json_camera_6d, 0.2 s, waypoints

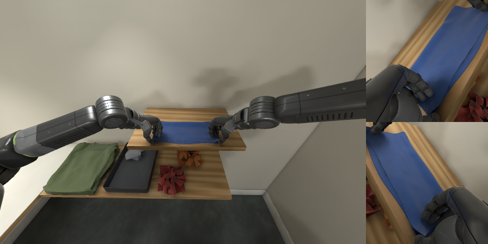R 142 68 517, -5 76 65, -50 -58 64, 29, tips 15 25 125, 21 68 125, 4 69 126, -13 69 122, -28 71 110. L -119 67 521, 5 76 64, -50 58 -65, 29, tips 15 -25 125, 21 -68 126, 4 -69 126, -13 -69 122, -28 -71 109. Base. Head 0 35. Camera 707, 0 -81 -58
{"right": {"position": [0.142, 0.068, 0.517], "rotation": [-0.863, 0.293, -0.411, -0.502, -0.581, 0.641], "gripper": 0.029, "thumb": [0.015, 0.025, 0.125], "index": [0.021, 0.068, 0.125], "middle": [0.004, 0.069, 0.126], "ring": [-0.013, 0.069, 0.122], "little": [-0.028, 0.071, 0.110]}, "left": {"position": [-0.119, 0.067, 0.521], "rotation": [0.864, 0.288, -0.412, -0.500, 0.577, -0.646], "gripper": 0.029, "thumb": [0.015, -0.025, 0.125], "index": [0.021, -0.068, 0.126], "middle": [0.004, -0.069, 0.126], "ring": [-0.013, -0.069, 0.122], "little": [-0.028, -0.071, 0.109]}, "base": [0.000, 0.000, 0.000], "head": [0.001, 0.618]}

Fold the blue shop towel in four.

{"right": {"position": [0.143, 0.068, 0.515], "rotation": [-0.864, 0.293, -0.408, -0.501, -0.568, 0.653], "gripper": 0.028, "thumb": [0.015, 0.024, 0.124], "index": [0.021, 0.068, 0.125], "middle": [0.004, 0.068, 0.125], "ring": [-0.013, 0.068, 0.122], "little": [-0.028, 0.071, 0.110]}, "left": {"position": [-0.121, 0.066, 0.519], "rotation": [0.864, 0.290, -0.411, -0.501, 0.567, -0.654], "gripper": 0.028, "thumb": [0.015, -0.025, 0.125], "index": [0.021, -0.068, 0.126], "middle": [0.004, -0.069, 0.126], "ring": [-0.013, -0.069, 0.122], "little": [-0.028, -0.071, 0.109]}, "base": [0.000, 0.000, 0.000], "head": [0.001, 0.618]}
